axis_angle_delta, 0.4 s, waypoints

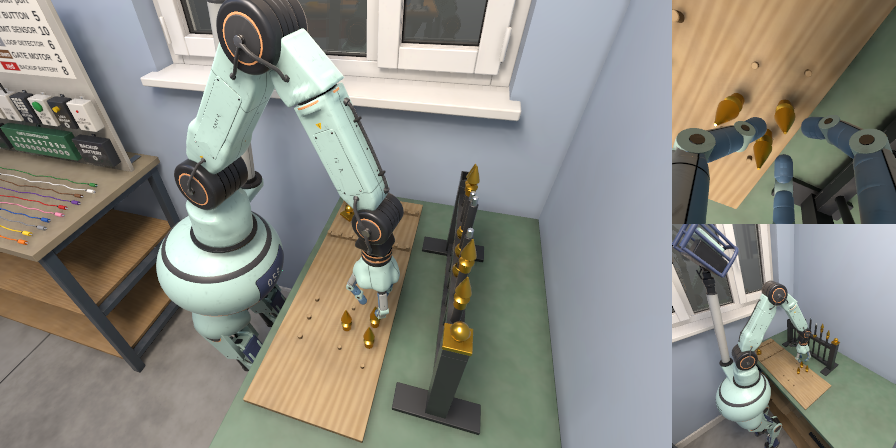R 381 -67 103, 0 0 -100, 100 4 0, 36, tips 0 -26 147, 23 13 147, -23 13 147. Base. Camera 488 -555 787, -27 70 -67, 95 32 -5

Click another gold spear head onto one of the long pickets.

position: 0.1 0.0 -5.8; gripper: 3.6; thumb: 0.0 0.0 0.0; index: 0.0 0.0 0.0; middle: 0.0 0.0 0.0
base: 0.0 0.0 0.0
